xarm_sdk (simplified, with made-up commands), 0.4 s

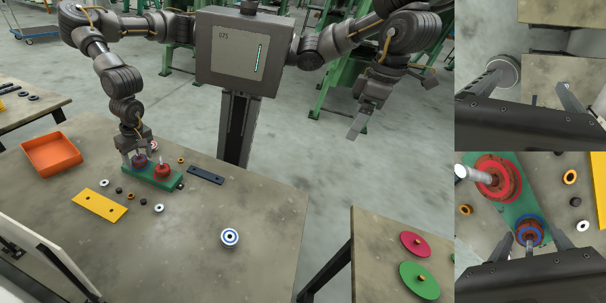R 515 -228 56, 0 1 -100, 93 -37 0, 73. L 440 390 338, 0 0 -100, 96 -28 0, 110. Base. Camera 984 183 612, -74 -16 -65, -28 95 10
right.set_servo_cartesian([515.1, -227.6, 55.6, -179.9, -0.3, 68.2])
right.set_gripper_position(561)
left.set_servo_cartesian([440.1, 389.8, 337.8, -179.9, 0.0, 73.9])
left.set_gripper_position(850)
base.move(0.0, 0.0, 0.0)

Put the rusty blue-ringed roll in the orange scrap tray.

right.set_servo_cartesian([514.9, -227.2, 55.0, -179.9, -0.3, 68.2])
right.set_gripper_position(311)
left.set_servo_cartesian([440.1, 389.9, 337.7, -179.9, 0.0, 73.9])
base.move(-0.1, 0.0, 0.0)
